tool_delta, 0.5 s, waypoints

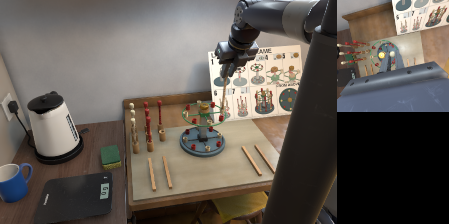R 182 334 765, -10 90 43, 97 -1 25, 14. Base. Camera 623, -1 53 85, 100 2 0

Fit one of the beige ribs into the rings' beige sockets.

R461499579500500500486
